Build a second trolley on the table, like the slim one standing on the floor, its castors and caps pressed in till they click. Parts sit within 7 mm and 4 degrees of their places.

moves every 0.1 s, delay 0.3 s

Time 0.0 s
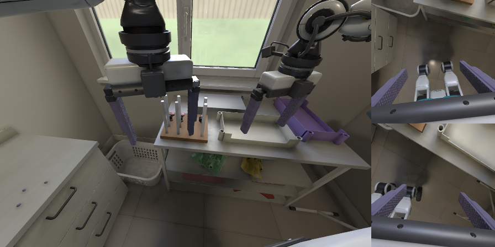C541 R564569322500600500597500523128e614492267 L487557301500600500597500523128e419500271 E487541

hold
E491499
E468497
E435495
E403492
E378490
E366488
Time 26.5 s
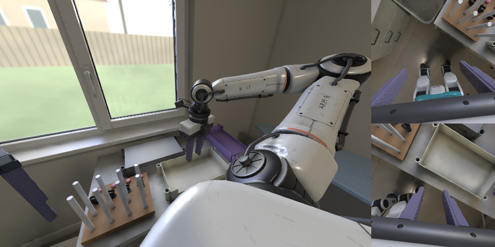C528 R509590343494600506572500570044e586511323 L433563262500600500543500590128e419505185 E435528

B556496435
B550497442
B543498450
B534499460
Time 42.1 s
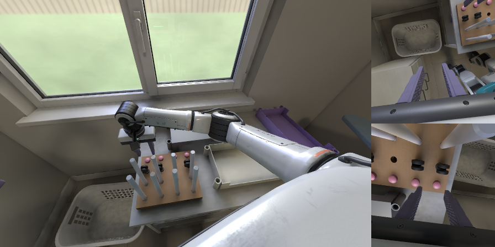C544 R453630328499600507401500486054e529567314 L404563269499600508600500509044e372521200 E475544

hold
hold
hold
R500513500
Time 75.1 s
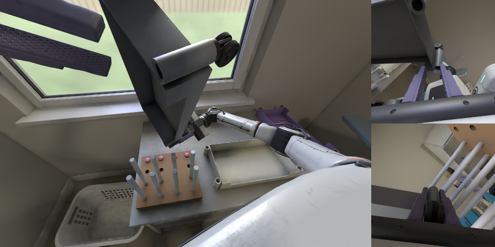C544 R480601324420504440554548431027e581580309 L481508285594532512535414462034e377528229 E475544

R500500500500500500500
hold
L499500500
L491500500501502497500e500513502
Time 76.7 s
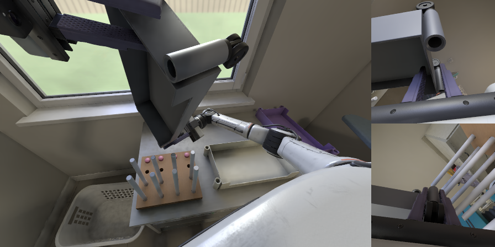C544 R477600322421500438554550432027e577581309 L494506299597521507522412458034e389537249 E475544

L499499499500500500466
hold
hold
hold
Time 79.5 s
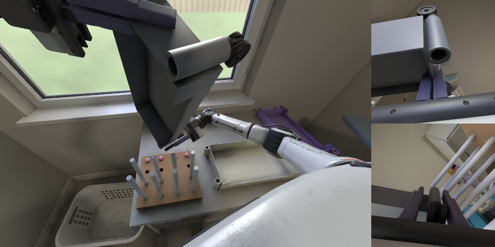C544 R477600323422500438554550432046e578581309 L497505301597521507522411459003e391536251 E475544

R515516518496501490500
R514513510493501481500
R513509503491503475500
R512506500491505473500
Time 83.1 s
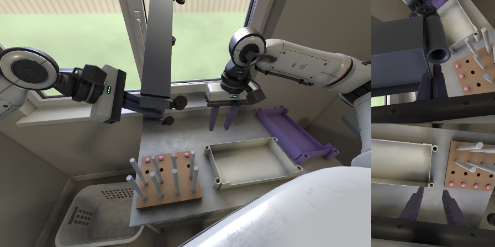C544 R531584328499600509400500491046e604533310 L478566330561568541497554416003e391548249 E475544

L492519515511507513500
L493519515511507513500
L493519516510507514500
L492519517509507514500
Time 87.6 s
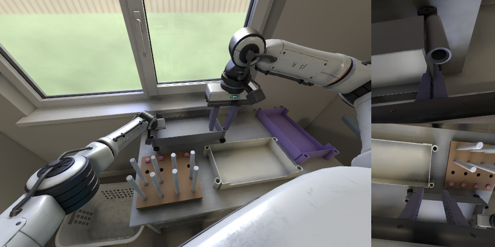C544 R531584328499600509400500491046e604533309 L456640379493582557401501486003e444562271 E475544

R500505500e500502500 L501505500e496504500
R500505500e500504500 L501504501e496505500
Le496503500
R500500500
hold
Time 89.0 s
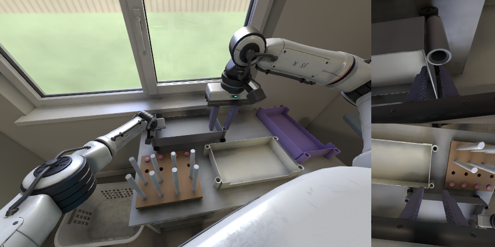C544 R531583328499600509400500491046e605532309 L456639379494582557401503486028e442562271 E475544

R463527496484504500500 L498456498499500499516
R463528495484505500500 L491464487498499499500
R463528495484505500500 L483474474495497499500
R462528494484505501500 L476481463493497498500e455480487
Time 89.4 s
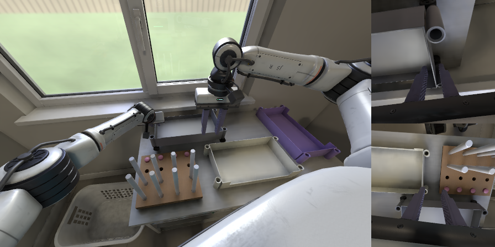C544 R522590327499600495400499495040e595534316 L457626379494582558401503485028e434555272 E475544

R463527492484505501500 L473485457492497498500e454482482
R467525490484505501500 L471488453492496498500
R471522489485505501500 L471488453492495497500
R479519485488504501500 L470488453492496498500
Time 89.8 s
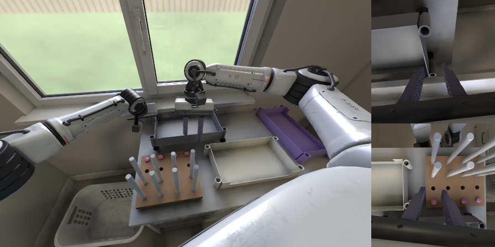C544 R505603325498595470400499503040e578541323 L450613369494585553402504482044e418546269 E475544

R485515482492503500500 L471486454492496498500
R492509487496502500500 L472485453492496498500
L471485454491496498500
Re502499500 L471485454491496498500e474487470
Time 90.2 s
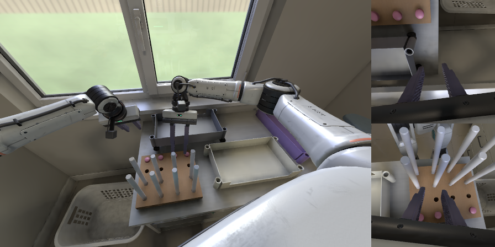C544 R493613319495586449401500510040e565549324 L437607349493590543403504476044e399541258 E475544

L471485454492496498500e476488468
L471485454492496498500e477490465
L471485454492497497500e480492465
L471484454492497497500e483491465
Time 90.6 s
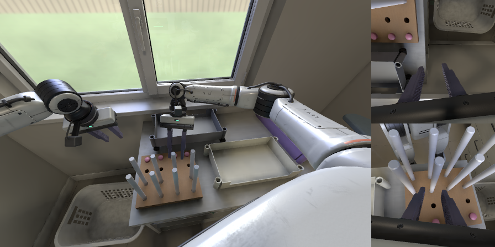C544 R491616316494584446401501512040e564551324 L426601332494594534405504470044e386537245 E475544

L471484454492496498500
L472484454491496498500
L472484455491496498500
L475485460493496498500
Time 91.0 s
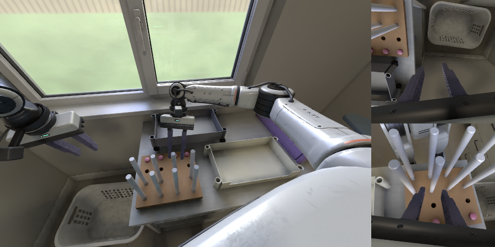C544 R491616316494584446401500512040e564551324 L412593309496597523407504464044e377533229 E475544

L479488467494497498500
L488493480
L496498493
hold
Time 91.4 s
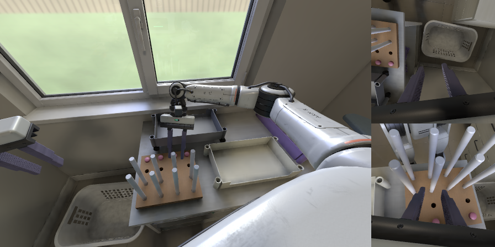C544 R491615316494584446401500512040e564551324 L400586290497599512409503458044e372531214 E475544

hold
hold
hold
L499501501
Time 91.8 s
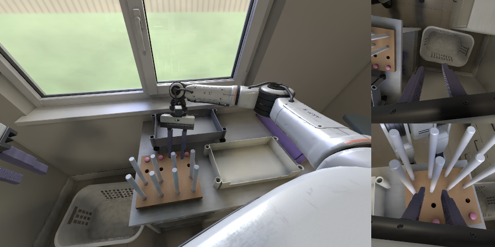C544 R491615316494584446401500512040e564551324 L397584285498600509410502457044e371530210 E475544

hold
hold
hold
R499505487
R498511475499500501500
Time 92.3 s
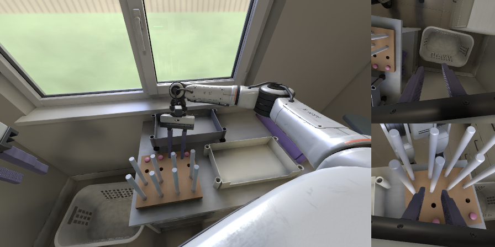C544 R491615316494584446401500512040e564551324 L396584285498600509410502457044e371531210 E475544

R498513472
R498511475
R498507485
R499502495
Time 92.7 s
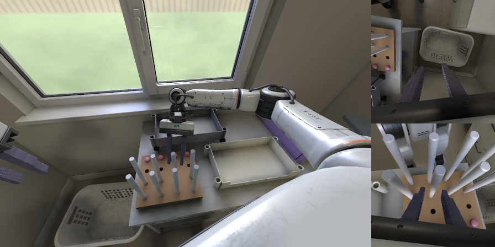C544 R490618311493584446401500512040e566553324 L396584285498600509410502457044e371531210 E475544

hold
R500500500500500500460
hold
hold
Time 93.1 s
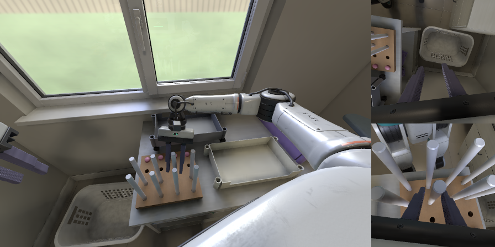C544 R489621304493584446401500512040e566555323 L396584285498600509410502457044e371531210 E475544

hold
hold
hold
hold
hold
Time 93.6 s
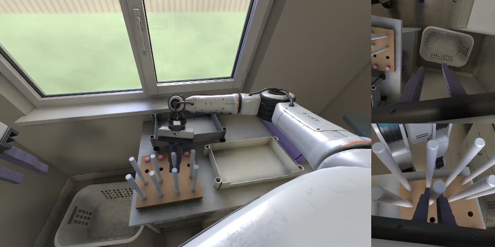C544 R489621304493584446401500512016e566555323 L396584285498600509410502457044e371531210 E475544

R500484500
R501468501
R502458504500501500500
R505454507500503499500
R510452513500507499500
R515454520499511499500
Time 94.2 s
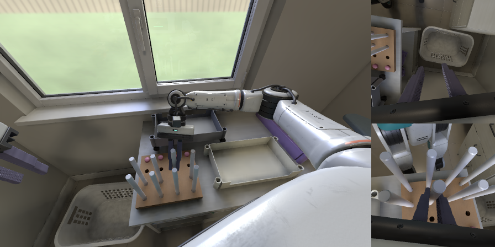C544 R490614304493584446401499512016e567552324 L396584285498600509410502457044e371531210 E475544

R521458525499514499500
R525464529500515499500
R530471532500516499500
R534477534500516499500
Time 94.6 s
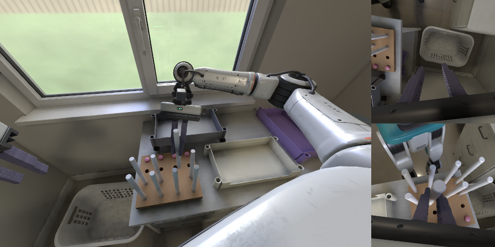C544 R494594310488584447403501522016e573543324 L396584285498600509410502457044e371531210 E475544

R537483535500515500500
R539488535500514500500
R540490535501514499500
R540491535501514499500
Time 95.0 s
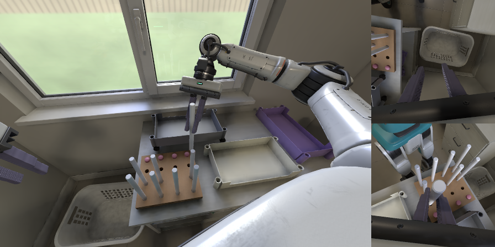C544 R507580324477584451411502545016e587537320 L396584285498600509410502457044e371531210 E475544

R539491535500515500500
R539491535500515500500
R539493536501516500500
R538497536501517500500e509494494
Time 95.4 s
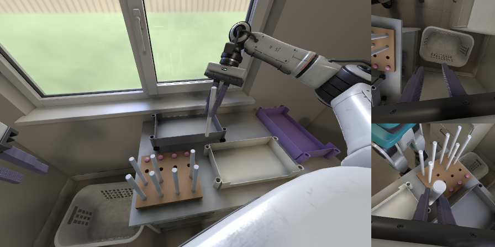C544 R524575339467584458423501564016e597536315 L396584285498600509410502457044e371531210 E475544

R535503534500518500500
R531509532500518500500
R523518524500514500500
R514522515501509500500
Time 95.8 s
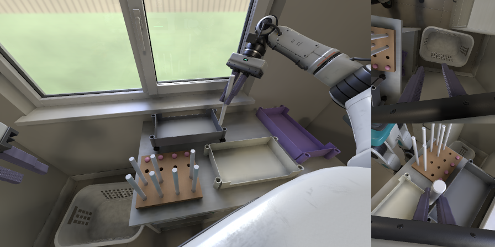C544 R542572355456584467441501581016e602534311 L396584285498600509410502457044e371531210 E475544

R506516507501504500500
hold
hold
hold
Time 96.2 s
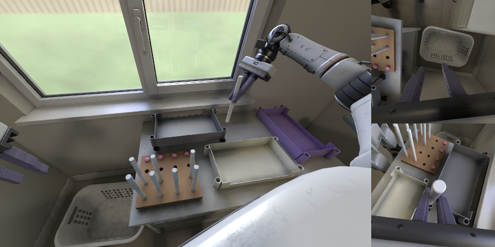C544 R552579365450584477460501591016e605536309 L396584285498600509410502457044e371531210 E475544

R500519499500501500500
R499536499
R499533500
R500520500
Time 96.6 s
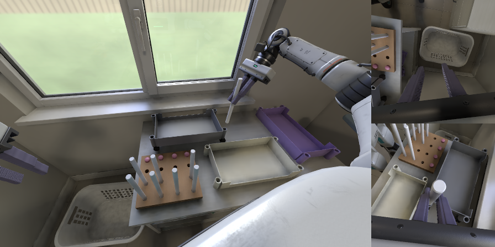C544 R553581366450584478460500592016e605536309 L396584285498600509410502457044e371531210 E475544

R500515500
R500515500
R500517500
R500516500
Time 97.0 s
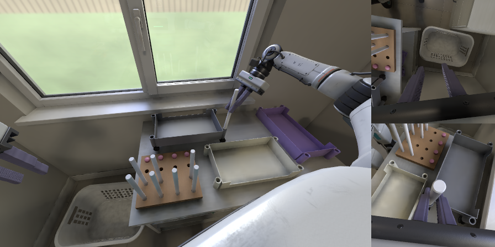C544 R552593366450584478461500592016e606540308 L396584285498600509410502457044e371531210 E475544

R500510500
hold
hold
hold
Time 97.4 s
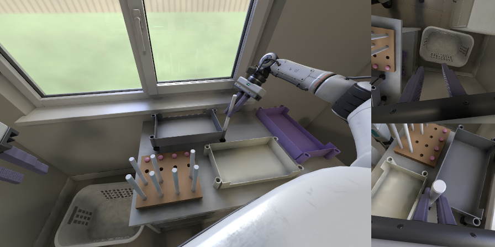C544 R552600366450584478461500592016e606542308 L396584285498600509410502457044e371531210 E475544

R500500500
hold
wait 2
R500501500500500500524
hold
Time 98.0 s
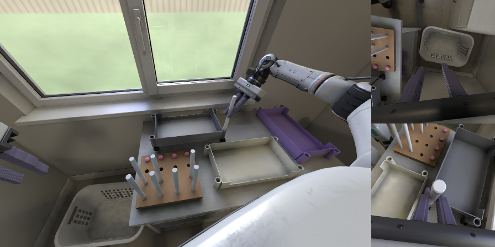C544 R552601366450584479461500592016e606542308 L396584285498600509410502457044e371531210 E475544

hold
R500500501
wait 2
R505498502
R517493507
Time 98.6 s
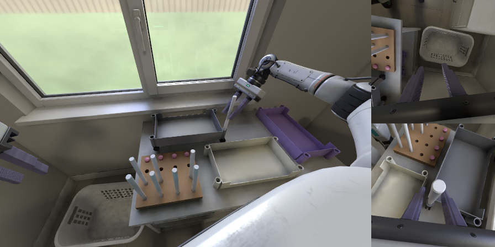C544 R552601366450584478461500592040e606542308 L396584285498600509410502457044e371531210 E475544

R527488510
R529486509
R524487500
R516489481499498500500
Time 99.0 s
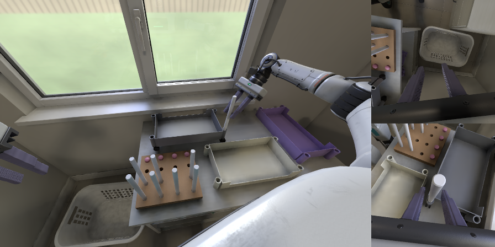C544 R556599367450584479461500592040e606542308 L396584285498600509410502457044e371531210 E475544

R505491464498497501500
R489492455498497501500
R474494455498497501500
R462495461498497502500
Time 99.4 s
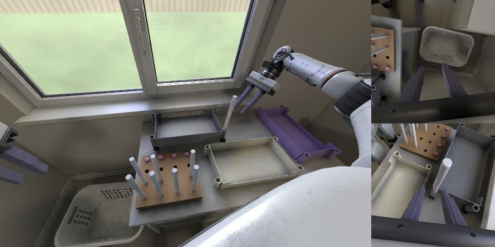C544 R565594368449583478461500592040e608540306 L396584285498600509410502457044e371531210 E475544

R454496468498497502500
R450497474498497502500
R448498477498497503500
R448499478498497503500
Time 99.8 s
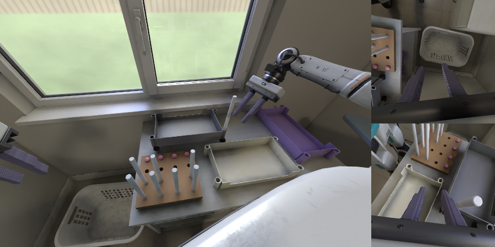C544 R558591349450582474457502590040e618539296 L396584285498600509410502457044e371531210 E475544

R448500478498497503500e487502515
R449501478498496503500e484502517
R449503478498496503500e482502518
R449506477498496504500e480506518
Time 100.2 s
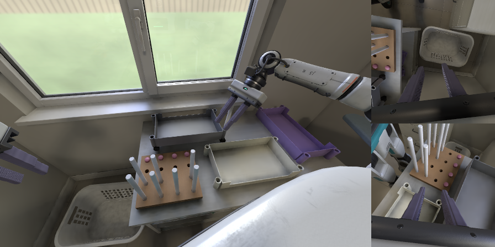C544 R534590337448580469452502588040e616540299 L396584285498600509410502457044e371531210 E475544

R450509477498496504500
R452513477499495505500
R453517477499495505500
R454520477498495504500
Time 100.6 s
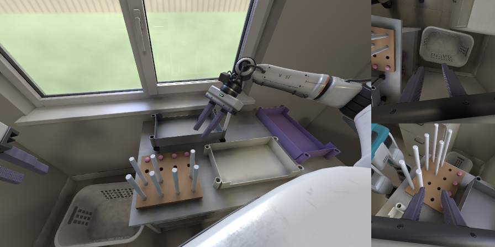C544 R514591328447577465447503585040e608542307 L396584285498600509410502457044e371531210 E475544

R458520477499496504500
R465519478500498503500
R475514482
R488506492
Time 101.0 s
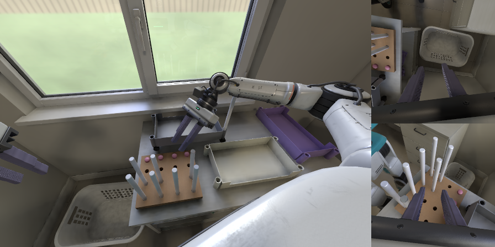C544 R490599317446572458440502580040e595547315 L396584285498600509410502457044e371531210 E475544

hold
hold
R501500500
hold
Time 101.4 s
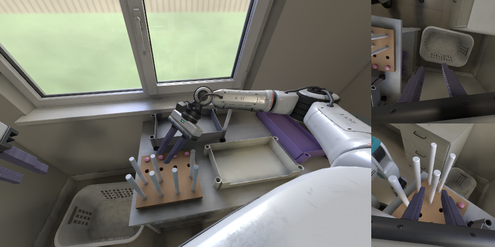C544 R479605309445571456438500579040e588551318 L396584285498600509410502457044e371531210 E475544

hold
R500501501
hold
hold
hold
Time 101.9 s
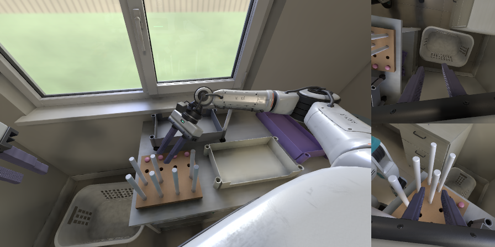C544 R479605309444571457438500579040e588551318 L396584285498600509410502457044e371531210 E475544

R490505492499499500500
R481511484
R478513483
R481510485
R489506491
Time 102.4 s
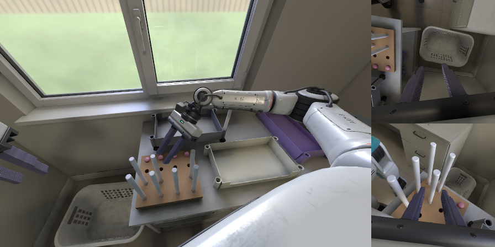C544 R477606308445571456438500578040e586552319 L396584285498600509410502457044e371531210 E475544

R497502497
hold
R500500500500500500460
hold
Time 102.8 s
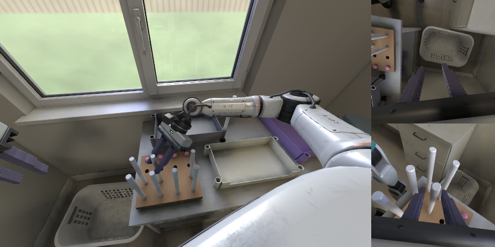C544 R469610302445571455438501578040e580555320 L396584285498600509410502457044e371531210 E475544

R500500500
hold
hold
hold
hold
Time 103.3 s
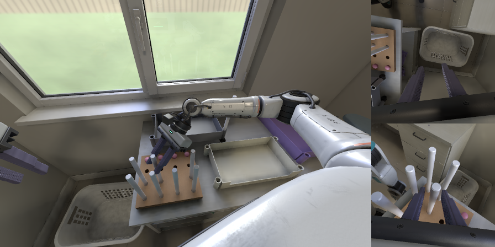C544 R469610302445571455438501578031e580555320 L396584285498600509410502457044e371531210 E475544

hold
R500485500
R500469500
R499459502e503480503
R499455505500501500500e501479503
